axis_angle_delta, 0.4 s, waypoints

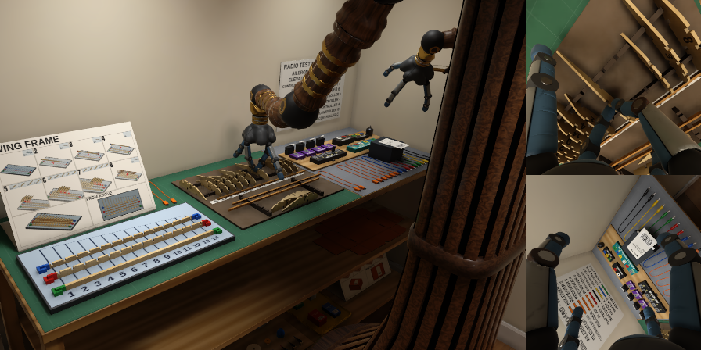R 485 -592 1092, 49 -41 -77, 12 90 -41, 195, tips 0 -110 179, 109 0 179, 0 109 179, -109 0 179. L 716 -1 809, 0 1 -100, 0 -100 -1, 0, tips 0 8 178, 134 0 168, 0 -8 179, -134 0 168. Base. Camera -478 1077 1483, 67 -62 -40, -66 -75 5

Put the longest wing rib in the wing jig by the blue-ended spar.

right position: 0.0 0.0 0.0; thumb: 0.0 0.0 0.0; index: 0.0 0.0 0.0; middle: 0.0 0.0 0.0; ring: 0.0 0.0 0.0
left position: -1.8 -0.1 4.6; thumb: 0.0 -2.9 -2.3; index: -0.4 0.0 0.3; middle: 0.0 4.3 -3.9; ring: 0.8 0.0 0.5
base: 0.0 0.0 0.0
